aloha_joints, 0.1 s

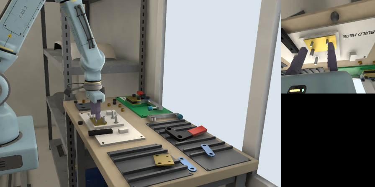R joints -9 23 -4 138 -2 22 -5, 394 29 45, 0 -1 -100, -3 100 -1, 53. Torso joints 528. Base. Camera 160 -897 352, 41 88 -24, 91 -42 3
[-0.149, 0.402, -0.069, 2.407, -0.040, 0.385, -0.094, 0.74, 0.528, 0.000, 0.000, 0.000]

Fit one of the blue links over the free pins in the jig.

[-0.009, 0.394, -0.028, 2.329, -0.116, 0.481, -0.303, 0.43, 0.528, 0.000, 0.000, 0.000]
